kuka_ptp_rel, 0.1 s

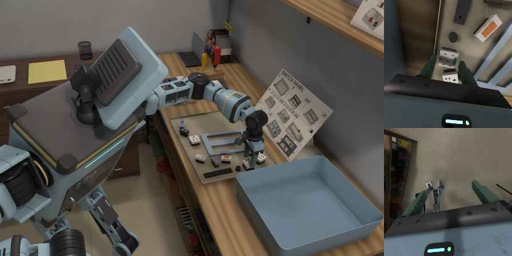R joints 132 72 -92 124 -80 97 -127, 401 -335 193, 0 0 -100, 0 -100 0, 110. L joints 100 78 -81 90 86 -82 -116, 462 540 55, 0 1 -100, -79 62 0, 54. Torso joints 398. Base. Camera 818 -556 1027, -42 69 -59, 84 54 4

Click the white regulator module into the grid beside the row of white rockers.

L: PTP_REL {A1 -0.49, A2 -0.12, A3 -0.14, A4 -0.20, A5 -0.11, A6 0.63, A7 -0.04}
